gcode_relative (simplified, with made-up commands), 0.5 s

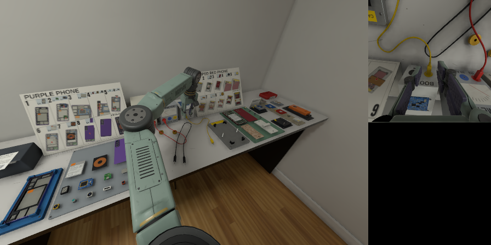R 898 -14 899, 18 8 -98, -49 87 -1, 36. Base. Camera 243 1 1320, 80 0 -61, 1 -100 0

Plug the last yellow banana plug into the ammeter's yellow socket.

G91 G1 X-36.4 Y-30.8 Z20.7 A-10.9 B-2.9 C39.9 S36.0
